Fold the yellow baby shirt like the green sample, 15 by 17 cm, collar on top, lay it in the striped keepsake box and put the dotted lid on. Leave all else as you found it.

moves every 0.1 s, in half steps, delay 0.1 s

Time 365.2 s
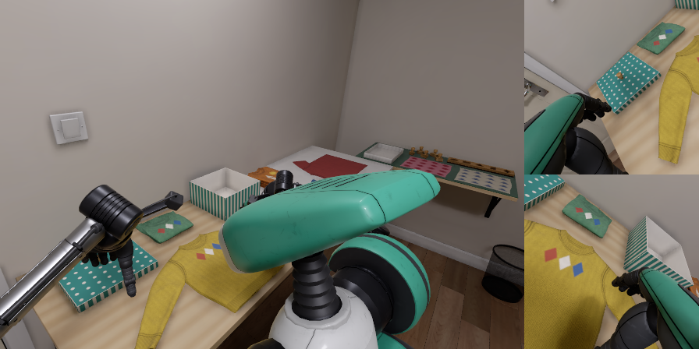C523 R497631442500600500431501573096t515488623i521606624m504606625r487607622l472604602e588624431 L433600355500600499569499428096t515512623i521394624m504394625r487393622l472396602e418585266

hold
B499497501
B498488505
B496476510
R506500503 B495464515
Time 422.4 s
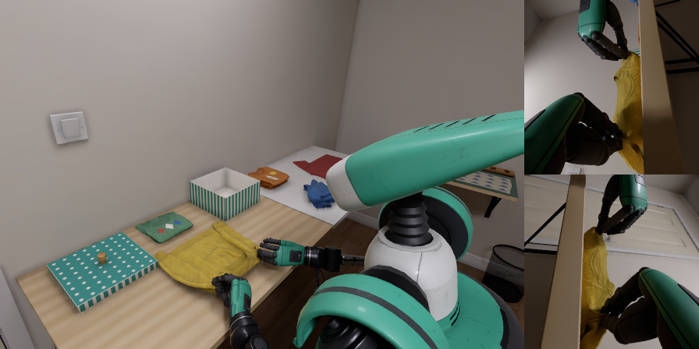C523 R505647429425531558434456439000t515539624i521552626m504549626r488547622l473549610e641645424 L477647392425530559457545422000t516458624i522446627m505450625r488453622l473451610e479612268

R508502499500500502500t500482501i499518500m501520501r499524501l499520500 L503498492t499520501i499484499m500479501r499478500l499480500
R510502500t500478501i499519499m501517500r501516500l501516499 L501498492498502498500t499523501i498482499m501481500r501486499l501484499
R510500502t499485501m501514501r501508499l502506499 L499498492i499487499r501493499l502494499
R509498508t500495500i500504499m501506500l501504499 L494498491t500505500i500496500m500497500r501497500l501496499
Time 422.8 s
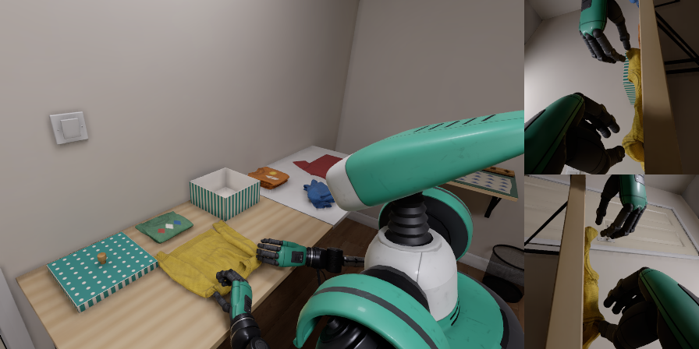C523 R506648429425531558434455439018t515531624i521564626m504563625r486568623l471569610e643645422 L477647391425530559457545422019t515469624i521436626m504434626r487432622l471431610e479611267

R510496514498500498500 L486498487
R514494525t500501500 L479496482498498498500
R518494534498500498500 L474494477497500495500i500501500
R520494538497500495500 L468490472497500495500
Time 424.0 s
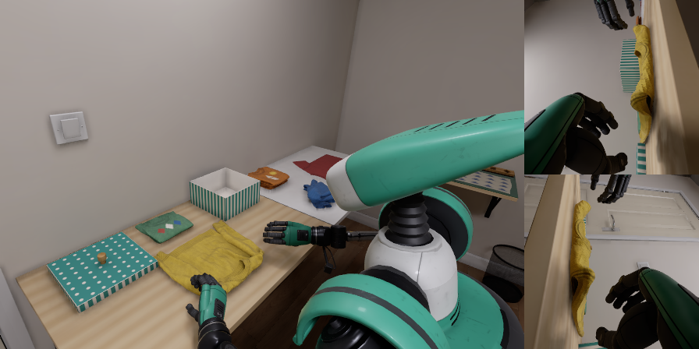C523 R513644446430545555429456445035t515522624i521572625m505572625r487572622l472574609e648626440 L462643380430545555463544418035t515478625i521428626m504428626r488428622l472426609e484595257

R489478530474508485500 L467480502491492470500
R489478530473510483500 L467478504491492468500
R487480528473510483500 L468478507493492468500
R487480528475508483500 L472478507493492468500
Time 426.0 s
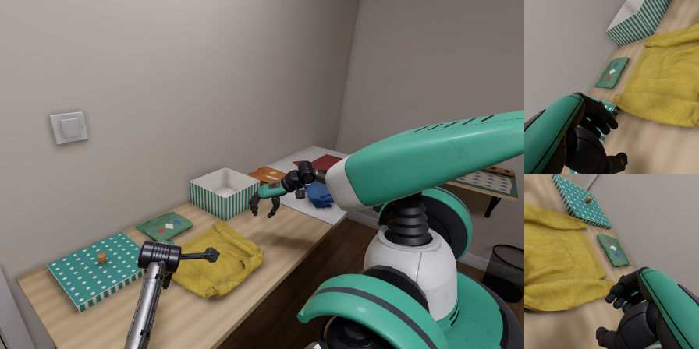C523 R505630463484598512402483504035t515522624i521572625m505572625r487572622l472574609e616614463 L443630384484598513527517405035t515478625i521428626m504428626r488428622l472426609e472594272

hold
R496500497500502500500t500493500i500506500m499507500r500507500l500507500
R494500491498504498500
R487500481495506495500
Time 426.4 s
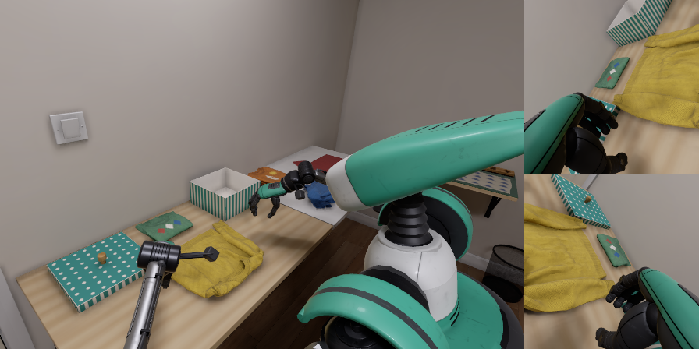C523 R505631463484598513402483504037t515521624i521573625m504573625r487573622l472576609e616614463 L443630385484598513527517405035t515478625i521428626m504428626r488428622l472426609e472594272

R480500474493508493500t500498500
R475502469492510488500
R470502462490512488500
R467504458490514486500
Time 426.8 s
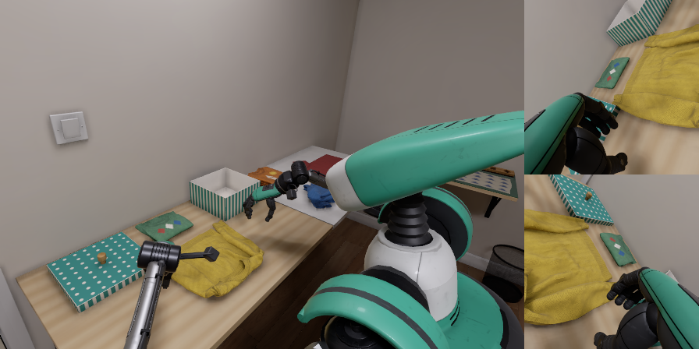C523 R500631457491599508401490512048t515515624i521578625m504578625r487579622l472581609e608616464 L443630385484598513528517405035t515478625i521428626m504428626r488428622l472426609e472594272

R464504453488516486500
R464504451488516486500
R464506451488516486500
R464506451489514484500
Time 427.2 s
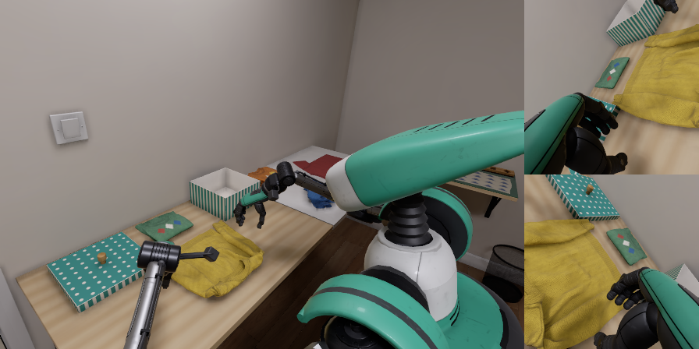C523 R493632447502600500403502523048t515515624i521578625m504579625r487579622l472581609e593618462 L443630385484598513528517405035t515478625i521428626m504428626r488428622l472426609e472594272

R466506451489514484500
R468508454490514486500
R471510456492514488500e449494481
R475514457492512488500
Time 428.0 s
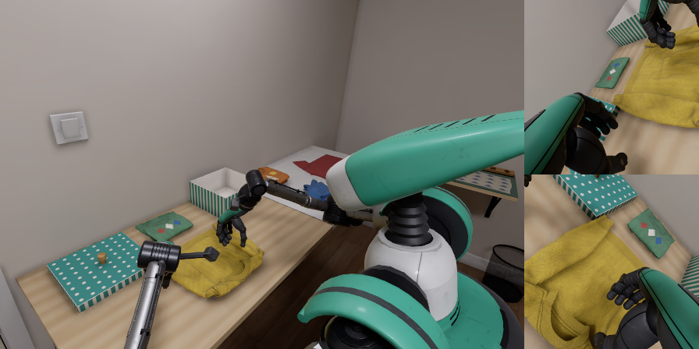C523 R482638428520597484412525539048t515515624i521578625m504579625r487579622l472581609e569618453 L443630385484598513527517405035t515478625i521428626m504428626r488428622l472426609e472594272

R485536459496508489500
R492534466497508491500
R499532473497506493500
R505528483
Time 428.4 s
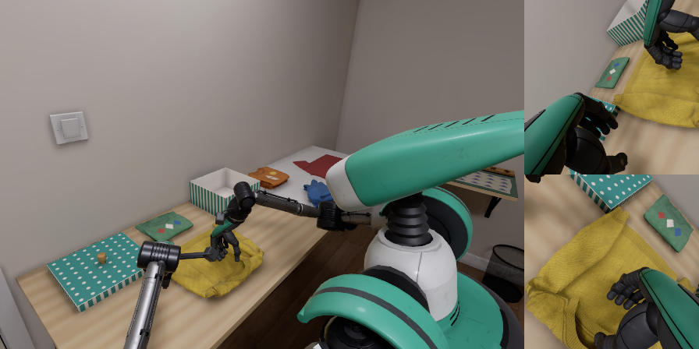C523 R479644420526595480416532543048t515515624i521578625m504579625r487579622l472581609e562620448 L443630384484598513527517405035t515478625i521428626m504428626r488428622l472426609e472594272

R508526489
R510522492
R511518494
R514510490
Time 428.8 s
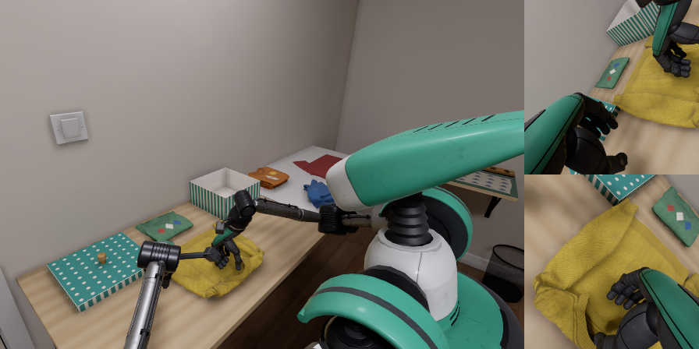C523 R480650417527594479417534544048t515515624i521578625m504579625r487579622l472581609e563623447 L443630385484598513527517405035t515478625i521428626m504428626r488428622l472426609e472594272

R516504489
R521500485
R524500482
R526500480
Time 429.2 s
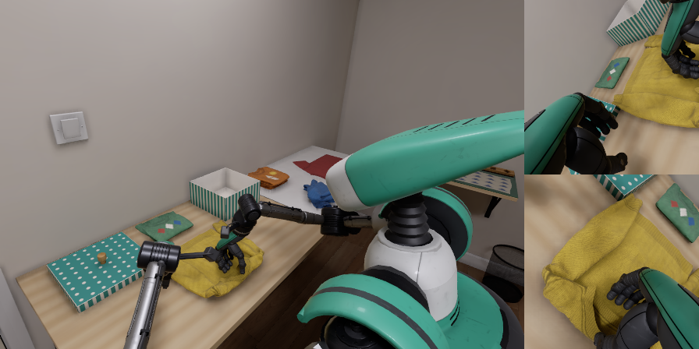C523 R484651414527594479417533544048t515515624i521578625m504579625r487579622l472581609e565625447 L443630385484598513527517405035t515478625i521428626m504428626r488428622l472426609e472594272

R526500480
R528498481
R526500480
R524500482e509500506
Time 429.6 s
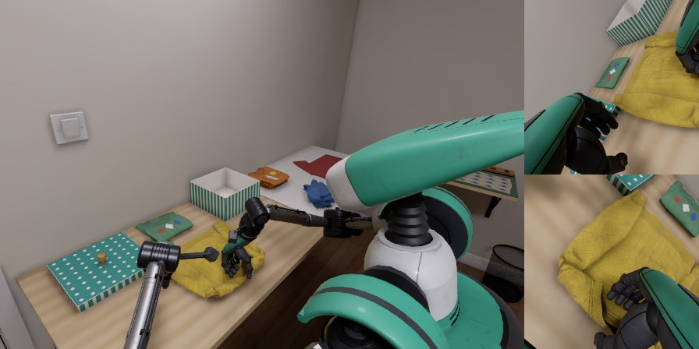C523 R490651410527594479417533544048t515515624i521578625m504579625r487579622l472581609e568627447 L443630384484598513527517405035t515478625i521428626m504428626r488428622l472426609e472594272

R519500485
R514498490
R509500494
hold
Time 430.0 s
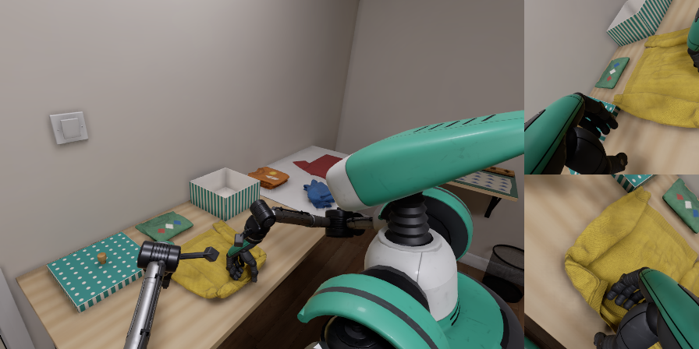C523 R493651407527594479417533544048t515515624i521578625m504579625r487579622l472581609e570627448 L443630384484598513527517405035t515478625i521428626m504428626r488428622l472426609e472594272

R502500498
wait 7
R502498498
R507498495
R514500490
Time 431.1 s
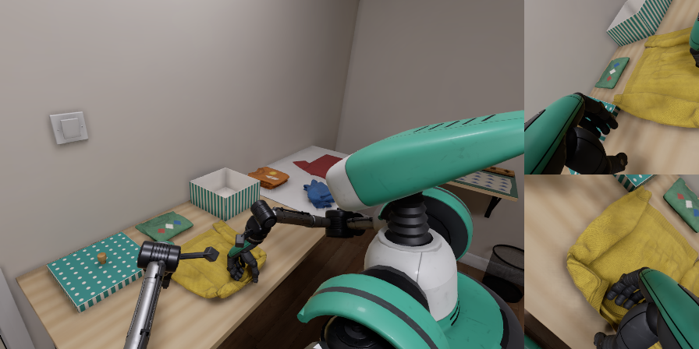C523 R493651407527594479417534544048t515515624i521578625m504579625r487579622l472581609e570628448 L443630385484598513527517405035t515478625i521428626m504428626r488428622l472426609e472594272

R519502485
R524500482
R526500480e509496508
R528500479e507486516
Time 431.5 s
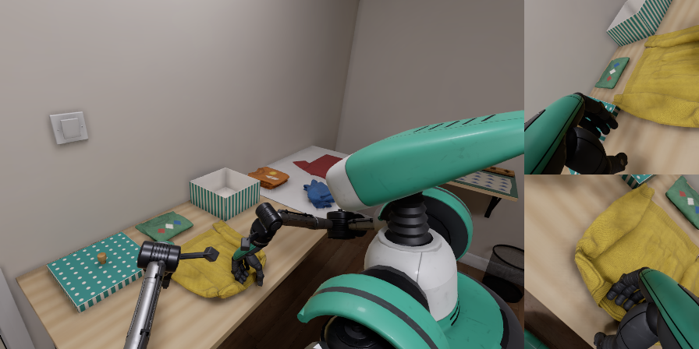C523 R498652404527594479417533544048t515515624i521578625m504579625r487579622l472581609e571629448 L443630385484598513527517405035t515478625i521428626m504428626r488428622l472426609e472594272

R528500479e508488514
R528500477e506490513
R528500479500498500500e506484513
R525500482e506488511
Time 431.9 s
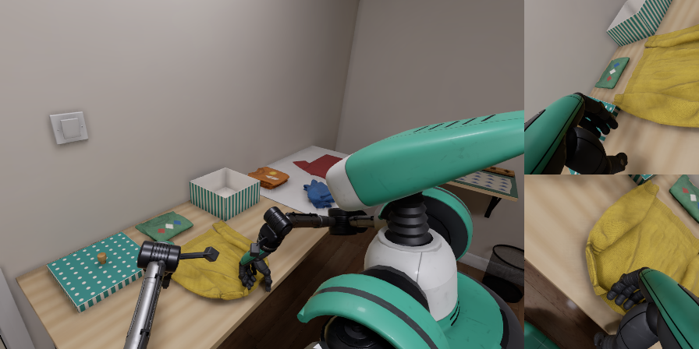C523 R503652399527594479417533544048t515515624i521578625m504579625r487579622l472581609e573627451 L443630385484598513527517405035t515478625i521428626m504428626r488428622l472426609e472594272

R521500483m501499500e505496505
R516502489e501498504
R509500494e501492506
R505500497e499492504
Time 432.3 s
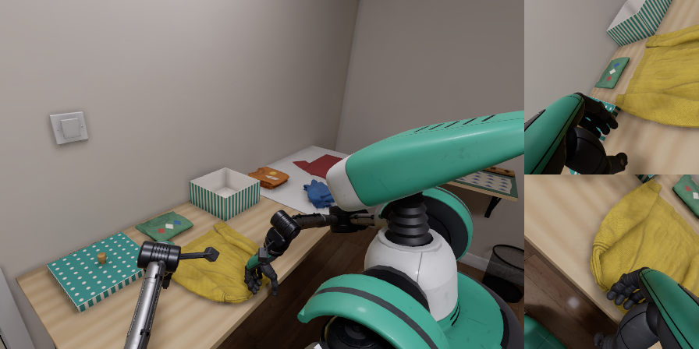C523 R507652396527594480416533543048t515515624i521578625m504578625r487579622l472581609e574625452 L443630384484598513527517405035t515478625i521428626m504428626r488428622l472426609e472594272

hold
hold
hold
R500492500t500503500i500498500m500498500r500497500l500497500 L497500504500502500500t500502500i500498500m500498500r500498500l500498500
R498484500500498502500t500505500m500499500r500494500l501494500 L495500507498504500500t500504500i500496500m500496500r500496500l500495500
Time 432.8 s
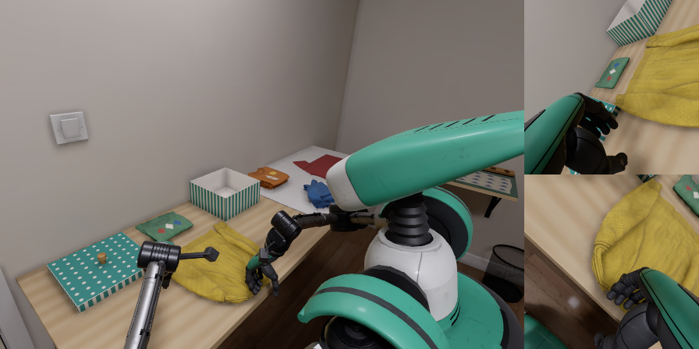C523 R508652396527594480416533543048t515515624i521578625m504578625r487579622l472581609e574624453 L443630384484598513527517405035t515478625i521428626m504428626r488428622l472426609e472594272

R498474502499496504500t501515498i500493500m500496500e494478509 L490500512496508499500i500496500r500496500
R496468501501496504500t500502500i500500501m499500500r500498500l500498500e493464517 L485500518496512499500
R495468503501496504500t501511498i500494499m500496499r500497500l500496500e493466515 L481502525496518499500
R493472503501494506500t499493501i500502500m499500500r500502500l500502500 L479502529494520499500
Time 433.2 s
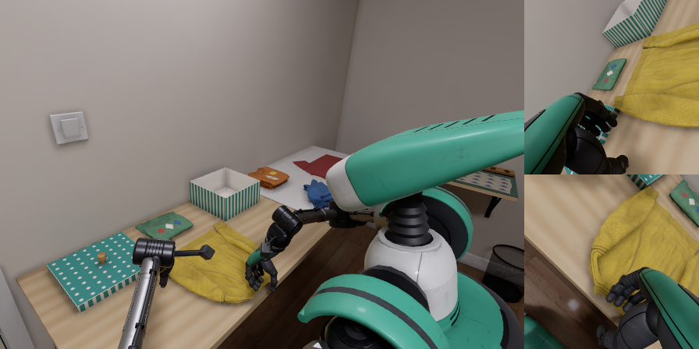C523 R507648396525595480415532542034t516525623i521573625m504575625r487573622l473576609e573620455 L441630387485598512522515404042t515482625i521424626m504424626r488424622l472421609e470595276

R491478503501490508500i500501500 L476504532492522499500
R485482503503488509500m500501501 L474502534494522499500
R479486504503484509500 L473502536494522497500
R471488503500480510500 L473502536494524499500
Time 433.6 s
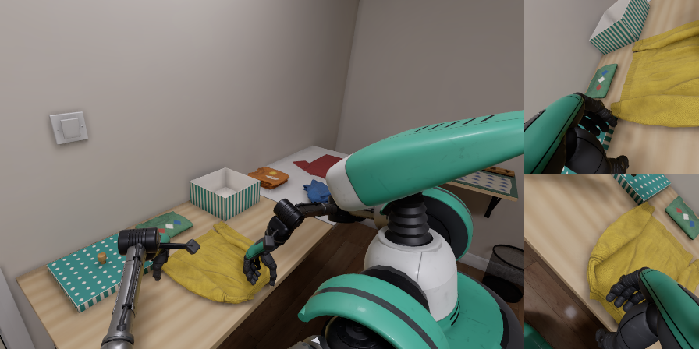C523 R505643397522596482411527537040t515520624i521574625m503575625r487575622l473577609e572617456 L437631392488599510509511401043t515482625i521424626m504424626r488424622l472421609e466596285

R465488504500476510500 L478504535494524499500
R462488506502474511500 L480504533494522499500
R459490503502472513500 L483504529494520497500
R457492503500470512500e495506495 L485506528494518497500
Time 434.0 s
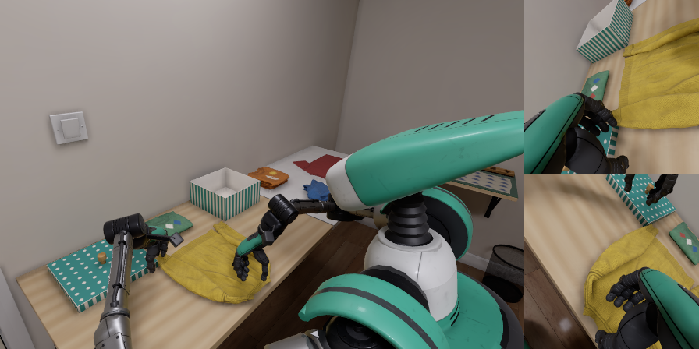C523 R498641398518598487404520522042t514518624i521575625m504575625r487575622l473577609e571615456 L432632401491599507491506401043t515482625i521424626m504424626r488424622l472421609e463598298

R455492502500470512500e493508493 L490508525496516497500
R455494502502470513500 L494508525496516497500
R459494501502470511500 L499512526498516498500
R461496501503472509500 L503516531496516497500
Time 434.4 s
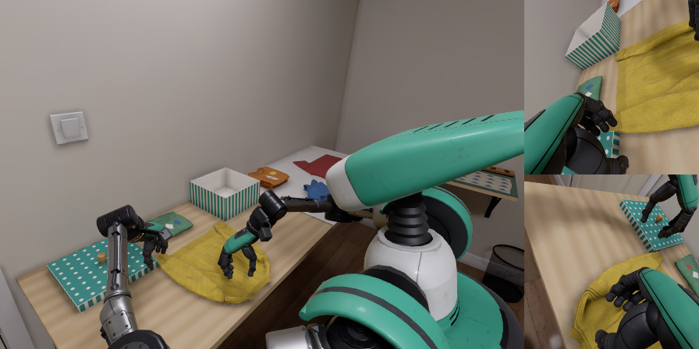C523 R488639399512599491401512500042t514518624i521575625m504575625r487575622l473577609e570616455 L430634406495600505478503403043t515482625i521424626m504424626r488424622l472421609e462598308

R461500501503472509500 L505520531496516497500
R462504499501470508500 L506520534496516497500
R460510499501468508500 L509524532496516497500
R458512497503468509500 L509524532498516498500
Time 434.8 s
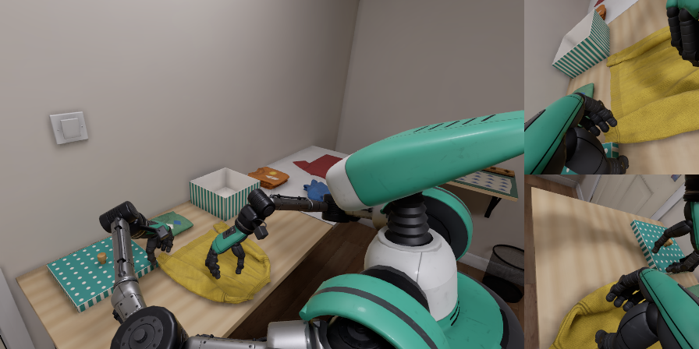C523 R480639399508600495402507479042t514518624i521575625m504575625r487575622l473577609e567615453 L431638413497600503467502406043t515482625i521424626m504424626r488424622l472421609e463599319

R460514497503468509500 L507522530498514500500
R460516495503468509500 L507520528498512500500
R466516496503472507500 L508518526498510500500
R470514497503476505500 L508516522498508498500
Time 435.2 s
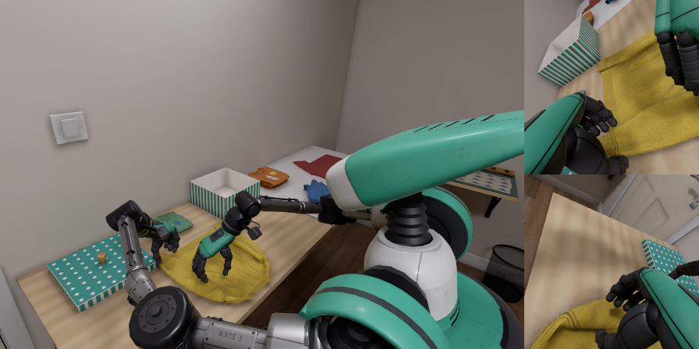C523 R471642399503600498410502457042t514518624i521575625m504575625r487575622l473577609e562616450 L432643419499600501457501410043t515482625i521424626m504424626r488424622l472421609e466600329

R478510498501482504500 L506510513
R486508498501488504500 L505506509498504500500
hold
R500500500500498500500
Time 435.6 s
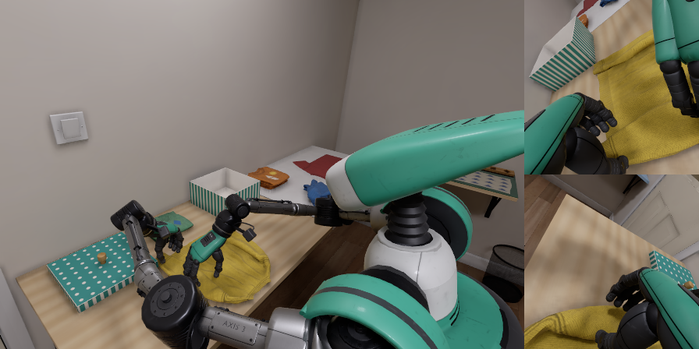C523 R466645399501600500416500445042t514518624i521575625m504575625r487575622l473577609e559616448 L434645422500600500453500412043t515482625i521424626m504424626r488424622l472421609e468600335

hold
hold
R500502498500498500500 L500502500
R500508498500494500500 L500506500
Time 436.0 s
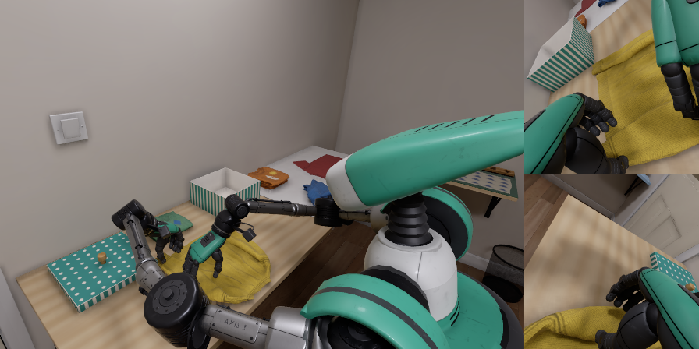C523 R466645399501600500417500444042t514518624i521575625m504575625r487575622l473577609e559616447 L434646422500600500452500412043t515482625i521424626m504424626r488424622l472421609e468600336

R500514498500490500500 L502514500
R500520500500488500500 L502518498502502500500
R500522500500486502500 L502522498
R500524498502484502500 L502522498500502500500
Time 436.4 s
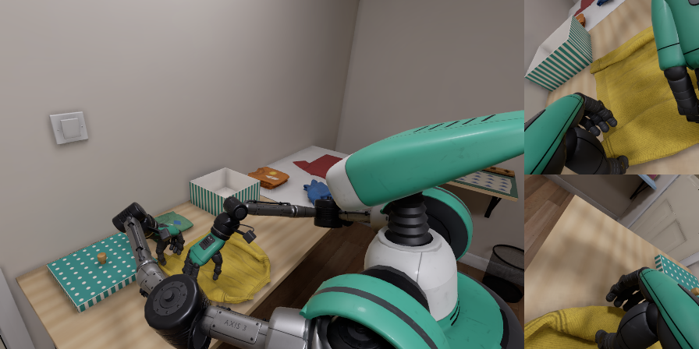C523 R466648398501600500421500439042t514518624i521575625m504575625r487575622l473577609e559617447 L434648422500600500452500412043t515482625i521424626m504424626r488424622l472421609e468601336

R500522498500484500500 L502522500500502500500
R502522498500486500500 L502520500500502500500
R500516498500490500500 L500516498500502500500
R500510498500492500500 L500510498
